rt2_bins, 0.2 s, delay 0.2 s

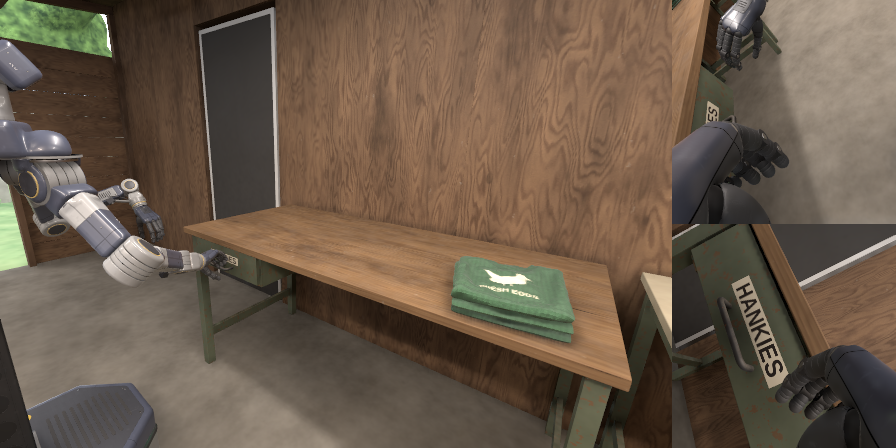R 524 -153 727, 62 2 -79, 55 70 45, 48, tips 15 16 124, 21 78 125, 4 78 126, -12 79 122, -27 81 109. L 432 242 802, 0 0 -100, -18 98 0, 73, tips 15 -3 124, 21 -91 126, 4 -91 125, -13 -91 122, -27 -89 109. Base. Camera -85 -1232 1243, 75 60 -26, 63 -78 2

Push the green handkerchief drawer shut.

0 115 122 140 123 146 136 74 129 125 128 128 131 128 128 131 128 128 131 128 128 129 127 128 128 128 128 128 128 48 128 129 128 128 126 128 128 126 128 129 126 128 128 127 128 128 128 128
